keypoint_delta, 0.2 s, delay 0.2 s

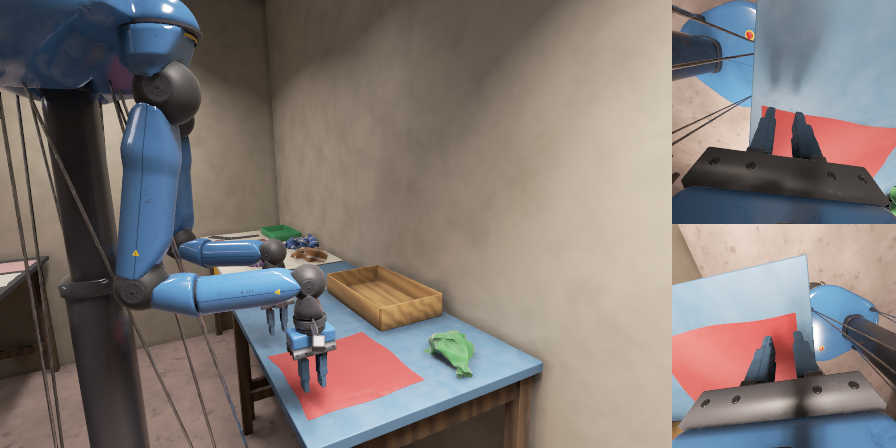R -68 469 739, 0 100 0, -91 0 -42, 27. L -185 470 1009, 0 100 1, 91 0 42, 26. Base. Camera 541, -1 17 99, 100 4 0

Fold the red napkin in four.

R501534494499500501500500500 L497534474501501497502501496 B500500500
